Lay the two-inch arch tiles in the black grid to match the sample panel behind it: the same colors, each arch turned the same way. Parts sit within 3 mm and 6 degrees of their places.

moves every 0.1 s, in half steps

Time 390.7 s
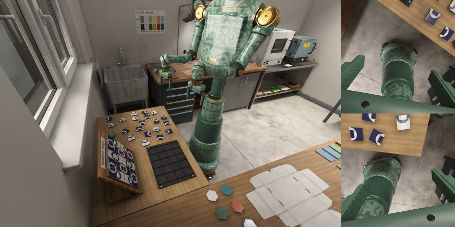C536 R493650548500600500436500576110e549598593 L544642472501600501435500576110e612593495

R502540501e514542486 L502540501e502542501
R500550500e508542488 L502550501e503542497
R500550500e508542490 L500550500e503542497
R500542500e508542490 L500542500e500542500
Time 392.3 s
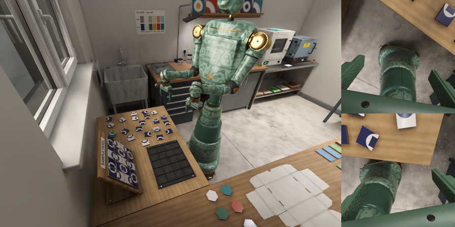C536 R493680548500600500435500576110e557629581 L544671472501600501435500576110e612624495

hold
hold
hold
L500500500
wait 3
Le503502492
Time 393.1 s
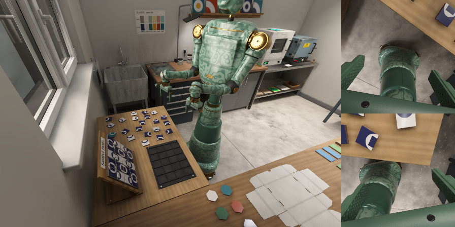C536 R493680548500600500435500576110e557629582 L544672472501600501435500576110e612624495

Le511500464
L500500500e517496436
Le517488423
L500500500e514482420
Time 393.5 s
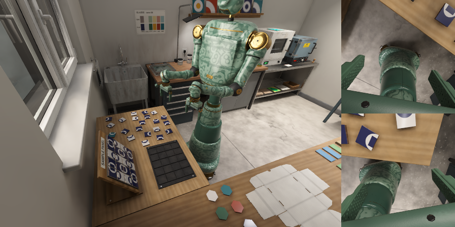C536 R493680548500600500435500576110e557629581 L544672472501600500435500576110e615623483

Le509474421
Le507468422
L501500503502500501500e502460424
Le496456428
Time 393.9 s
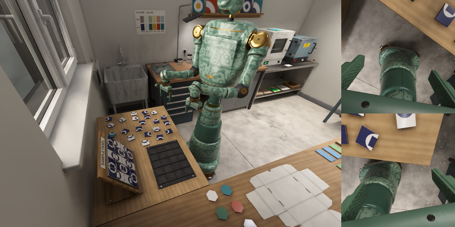C536 R493680548500600500436500576110e557629582 L544672472501600500435500576110e616617467

Le490452433
Le486448438
Le482444445
Le477442451
